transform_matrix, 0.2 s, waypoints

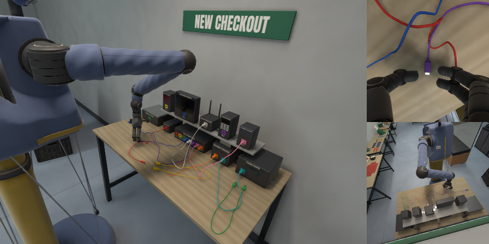R 561 -31 33, 0 -1 -100, -71 -71 0, 39, tips 0 -31 159, 15 30 160, -15 30 160. Base. Camera -145 -1050 787, 68 58 -45, 67 -74 6
matrix: 0.708 -0.706 0.000 0.561 -0.706 -0.708 -0.005 -0.031 0.004 0.003 -1.000 0.033; gripper: 0.039; thumb: 0.000 -0.031 0.159; index: 0.015 0.030 0.160; middle: -0.015 0.030 0.160
base: 0.000 0.000 0.000

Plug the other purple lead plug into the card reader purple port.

matrix: 0.732 -0.681 0.008 0.578 -0.681 -0.732 -0.001 -0.048 0.006 -0.005 -1.000 0.025; gripper: 0.027; thumb: 0.000 -0.025 0.159; index: 0.015 0.025 0.160; middle: -0.015 0.025 0.160
